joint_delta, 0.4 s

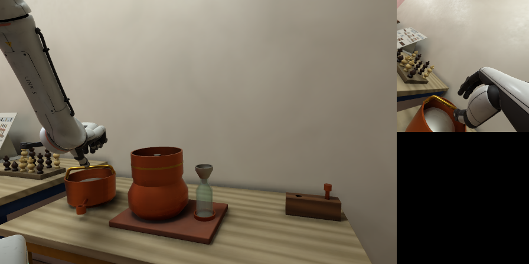R joints -52 14 136 -1 -54 23, 381 540 189, 27 58 -77, 35 69 64, 40, tips 21 36 177, 33 97 178, 9 97 178, -14 57 93, -30 55 85. Torso joints 413. Camera 204 -403 371, 58 80 -12, 81 -59 -2

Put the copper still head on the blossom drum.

R502515490474483512499t500500500i500500500m500499500r500500500l500500500
